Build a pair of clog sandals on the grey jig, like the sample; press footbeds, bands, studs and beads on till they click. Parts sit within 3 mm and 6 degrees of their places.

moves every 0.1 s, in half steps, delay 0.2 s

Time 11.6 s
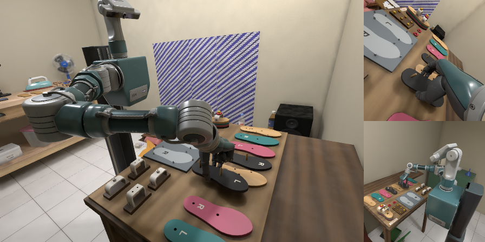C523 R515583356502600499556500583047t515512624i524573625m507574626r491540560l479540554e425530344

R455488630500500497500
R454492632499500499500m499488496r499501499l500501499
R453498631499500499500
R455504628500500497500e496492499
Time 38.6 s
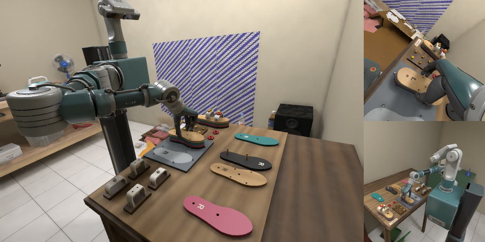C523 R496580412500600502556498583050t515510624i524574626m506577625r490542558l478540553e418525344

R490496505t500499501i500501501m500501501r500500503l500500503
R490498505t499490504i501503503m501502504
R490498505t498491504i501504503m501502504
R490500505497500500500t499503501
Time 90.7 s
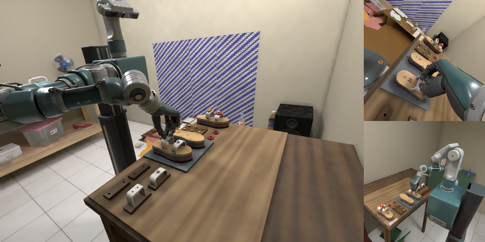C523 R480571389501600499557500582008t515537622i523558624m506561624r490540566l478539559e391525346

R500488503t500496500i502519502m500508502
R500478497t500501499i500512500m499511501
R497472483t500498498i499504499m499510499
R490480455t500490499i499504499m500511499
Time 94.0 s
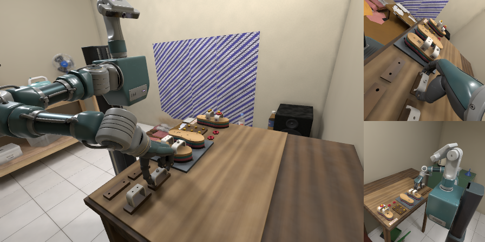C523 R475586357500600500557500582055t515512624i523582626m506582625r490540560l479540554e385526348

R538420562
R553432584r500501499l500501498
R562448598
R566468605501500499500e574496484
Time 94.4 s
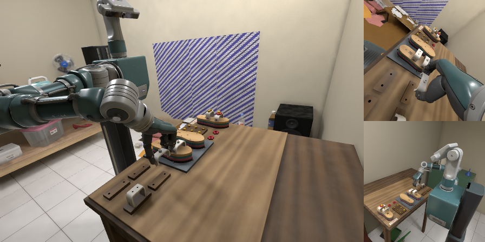C523 R480571363500600500557500582055t515512624i523582626m506582625r490541557l478541552e388525347

R568484609r499501499e582494488
R565504609
R563518605
R554534589
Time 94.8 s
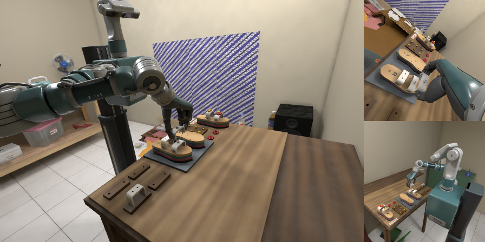C523 R493563384500600500557500582055t515512624i523582626m506582625r490542556l478542551e404524344

R541542568
R523542540
R511536521
R503522508e504504501
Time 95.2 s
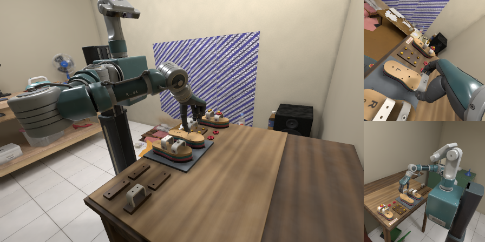C523 R505571403500600500556500583055t515512624i523582626m506582625r490542556l478542551e423528344

Re496500499
hold
hold
R496504502502500504500
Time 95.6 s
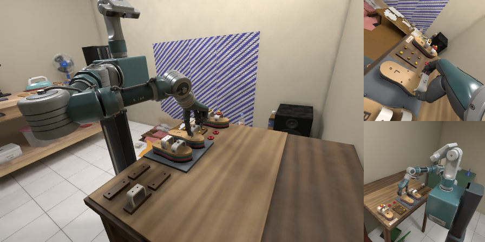C523 R506575404500600500557500582055t515512624i523582626m506582625r490542556l478542551e423529344

R494506503503500506500
R496508504
R497506503
R499506501
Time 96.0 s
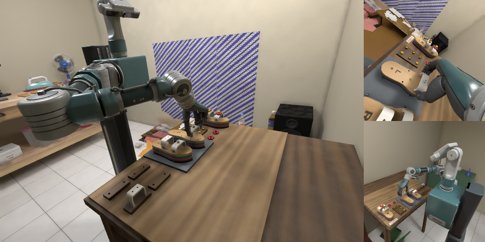C523 R505575404498600501557500583055t515512624i523582626m506582625r490542556l478542551e423529344

R499506501
R500508503
R500510503
R500508503
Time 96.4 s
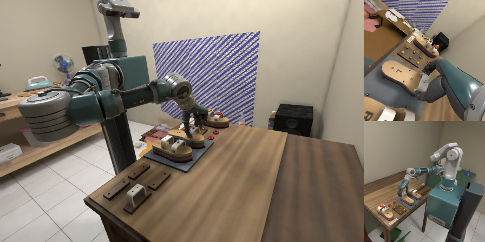C523 R505577404498600501557500582055t515512624i523582626m506582625r490542556l478542551e423530344

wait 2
R500502503t500507500i500496500m500497500
R500504503t500499500i500499500m500499500
Ri500501500m500501500
R499500501t500499500i500502500m500502500
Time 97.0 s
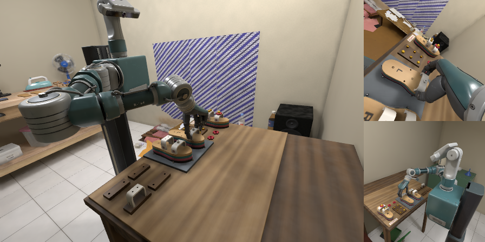C523 R505578405498600501557500582058t516510624i524582626m506583625r490542556l478542551e423530344

R499490501t500499500i500503500m500503500
R497478503t500498500i500503500m500503500
R499468504t500495500i500504500m500504500r500500503l500499503
R499468504t499503500i500497500m500497500r500498510l501497509
R500476503t499510500i500491500m500490500
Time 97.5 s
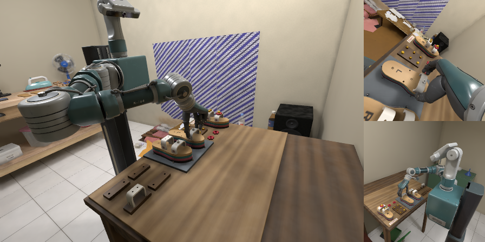C523 R505576404498600501557500582062t516509624i524586626m507586625r490542556l478542551e423530344

R497488503t499512500i500489500m500488500
Rt500511500i500488500m500488500
R499498501499500499500t500510500i500487500m500488500
R499498501t500510500i500494500m500493500
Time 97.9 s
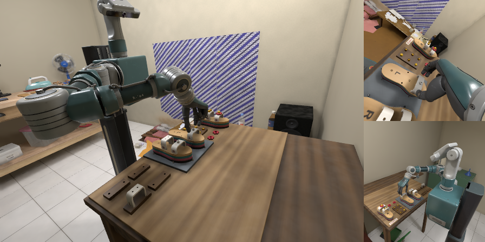C523 R505572405498600501557500582041t515519625i524575626m507574625r490540566l479539560e423528344

R497498503499500499500t500503500i500494500m500495500
R497500503499500499500t500504500m500497500
Rt501509498i499493499m500495499r500500499l500500499
R497502503500500497500t500502500i500499500m500499500r501500500l500501500
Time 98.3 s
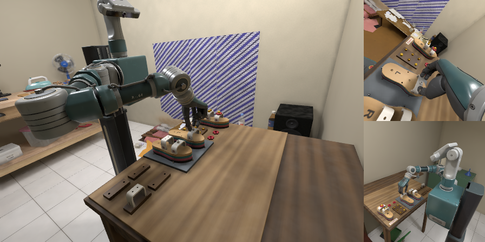C523 R505572404499600501557500582025t515526625i524566626m507566625r490540566l479539560e423528344

R497504503i500501500l500501500
R499512501499500499500r500500501l500500501
R500522503t500499500e500498500
R500526503e496504499
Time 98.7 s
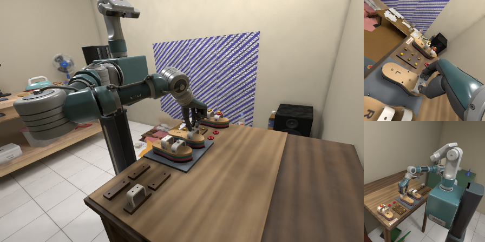C523 R505572404500600500557500582020t515529624i524564626m507564625r491540566l479540559e422528344

R499530501e497508500
R499532499
R499536499i501503501
Rt500503500m500502501
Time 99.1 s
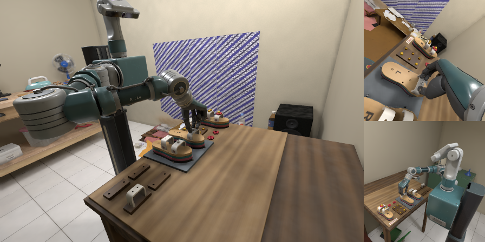C523 R505574405501600501557499582021t515527625i523562624m506564625r490540566l478539560e422528344

Ri501504502
Ri501505502
Rt500504499
R499534499t500501499i501508502m499505501
R499522499i501509502m499506501
R499508499i501510502
R499496501i501510502m500505501
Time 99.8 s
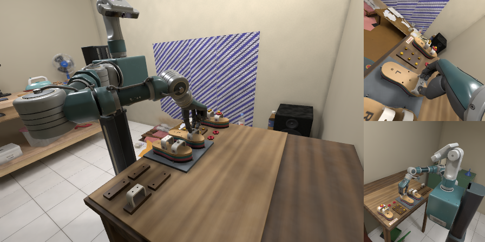C523 R505574405501600501557499582021t515527624i524563624m506564625r490540566l478539560e422528344

R499486501t500496500i500513502m500507501
R493476496t500490501i499515501m500510501
R484470485t500485501i499510499m501511500
R467472459t500486500i500507499m501510499
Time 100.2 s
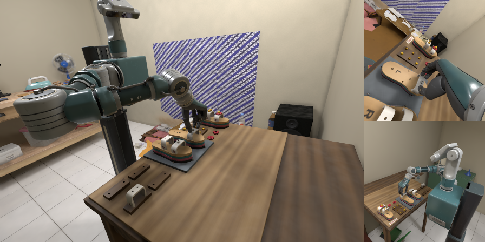C523 R505572404500600500557500582033t515526624i524575626m506572626r490540566l478539560e422527344

R454480432i500502499
R439488410
R431494398
R428500392
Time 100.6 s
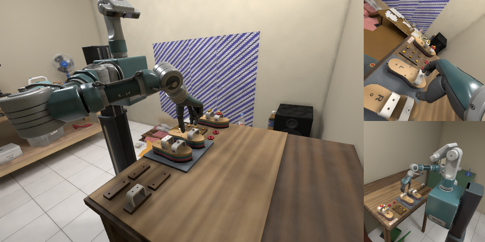C523 R499568396500600500557500582057t515512624i524584626m507583625r490540566l478539560e413526343

R427504391
R427508391
R427512391
R428518392499500501500
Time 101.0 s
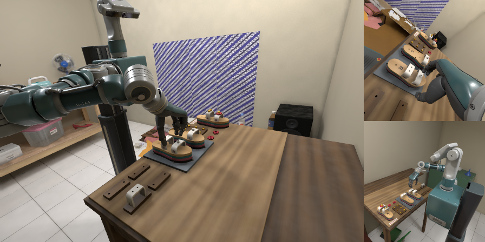C523 R483567371501600500557499582059t515510624i523584625m507584625r490540566l478539560e389525346

R430522397
R437526409
R449528426
R464530450
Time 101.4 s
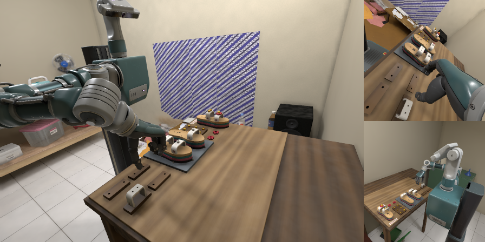C523 R470571351501600500557499582059t515510624i523584625m507584625r490540566l478539560e380524349

R480526471
R491516489
R497506500
hold
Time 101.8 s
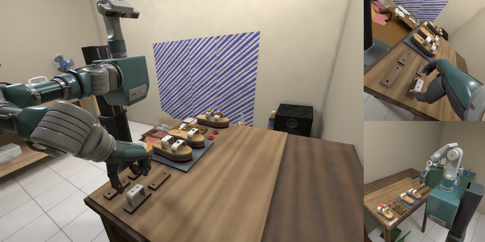C523 R462577339501600500557499582059t515510624i523584625m507584625r490540566l478539560e377524350

hold
R504506501
R508516500500498500500
R507528501
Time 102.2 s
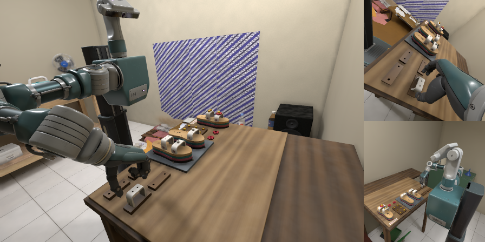C523 R461578338500600500557500582059t515510624i523584625m507584625r490540566l478539560e377524350

R503534503t500504500i500497500m500497500
R499528501t500509500i500492500m500492500
R499518501t500512500i500488500m500488500
R499510504t500502500i500499500m500499500
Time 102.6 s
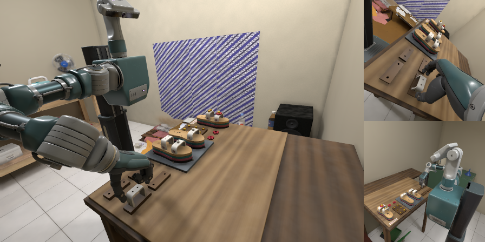C523 R463583338500600500556500583057t515511624i523583625m507584625r490540566l478539560e379525350

R499504504t501505500i500499500m499500500r500500498l501500498
Rt501511498i500497499m499498499r500500497l501500497
Rt501513498i500494499m500495499r500500497
Rt501512498i499492499m500493499r500500497l501500497
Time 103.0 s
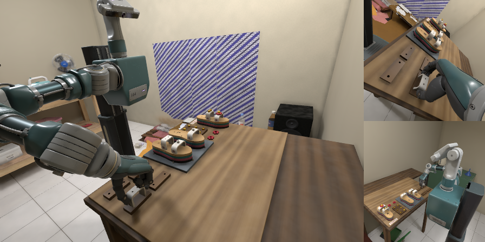C523 R463586338500600500556500583046t515517624i524578625m506578625r490540566l479539560e379525350

R500496503r500500497
R500484503r500500497l501500498
R500468506r500500497l500500498
R503448517
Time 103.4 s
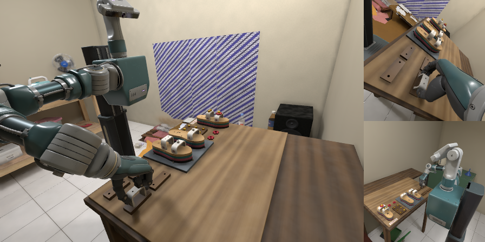C523 R463586338500600500556500583043t515519624i523577625m506577625r490540562l479539556e379525350

R513434533t500512498i500493499r500501497l500500498
R526428563
R542432590
R551444610r499501499l500501499
